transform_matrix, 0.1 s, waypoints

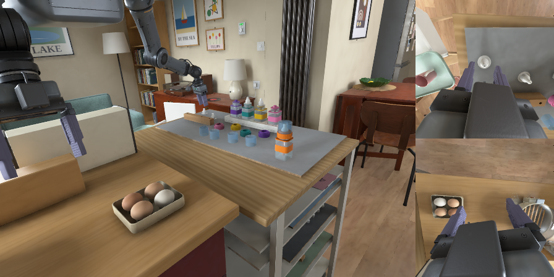R 385 -342 279, 33 -9 -94, -2 -100 9, 94. L -57 768 78, 8 18 -98, 91 -41 0, 45. Base. Camera 805 -491 436, -52 77 -37, 84 53 -7
right matrix: 0.944 -0.016 0.330 0.385 0.015 -0.996 -0.092 -0.342 0.330 0.091 -0.939 0.279; gripper: 0.094
left matrix: 0.403 0.912 0.079 -0.057 0.894 -0.410 0.181 0.768 0.198 -0.003 -0.980 0.078; gripper: 0.045
base: 0.000 0.000 0.000

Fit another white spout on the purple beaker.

right matrix: 0.947 -0.018 0.320 0.385 0.010 -0.996 -0.088 -0.342 0.321 0.087 -0.943 0.279
left matrix: 0.403 0.912 0.078 -0.056 0.894 -0.410 0.181 0.768 0.197 -0.003 -0.980 0.078
